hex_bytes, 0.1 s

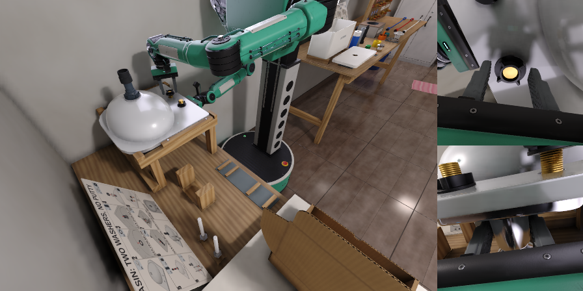R -234 575 841, -70 -12 -70, -71 1 70, 44. L -261 492 885, 1 100 0, -97 1 -24, 50. Base. Camera 751, -3 70 71, 100 5 0

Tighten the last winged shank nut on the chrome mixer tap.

800800800800800800C63800800800800800800D18800800800
